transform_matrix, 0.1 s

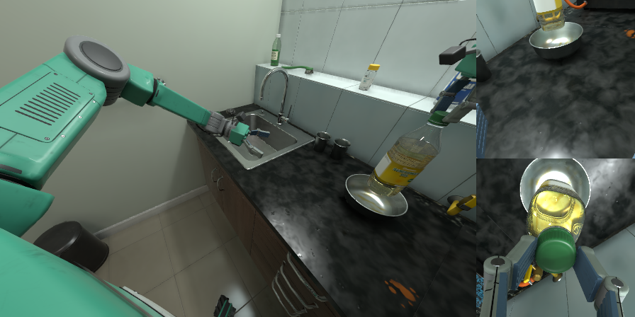R 657 -272 374, 0 0 -100, 99 11 0, 36. L 606 138 197, 10 -96 -26, -99 -11 1, 116. Base. Camera 125 34 538, 70 31 -65, 41 -91 0
right matrix: -0.107 0.994 -0.003 0.657 0.994 0.107 0.004 -0.272 0.004 -0.002 -1.000 0.374; gripper: 0.036
left matrix: 0.035 -0.994 0.104 0.606 -0.260 -0.110 -0.959 0.138 0.965 0.006 -0.262 0.197; gripper: 0.116
base: 0.000 0.000 0.000

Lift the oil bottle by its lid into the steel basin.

right matrix: -0.108 0.994 -0.001 0.656 0.994 0.108 0.002 -0.272 0.003 -0.001 -1.000 0.377; gripper: 0.026
left matrix: 0.034 -0.994 0.104 0.606 -0.258 -0.110 -0.960 0.138 0.965 0.006 -0.260 0.198
